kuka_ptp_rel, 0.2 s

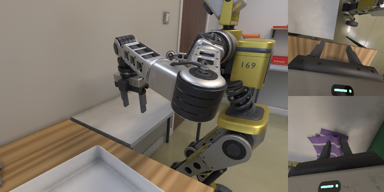R joints 48 50 -50 91 -107 94 12, 458 -285 36, -5 13 -99, 32 -94 -14, 33. L joints 114 114 -104 137 -82 98 -65, 223 369 159, 0 -17 -98, -100 1 0, 70. Torso joints 336. Base. Camera -150 805 413, 57 -75 -35, -79 -61 1

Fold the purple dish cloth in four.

R: PTP_REL {A1 -0.38, A2 -0.13, A3 -0.19, A4 -0.32, A5 -0.29, A6 -0.56, A7 -0.21}
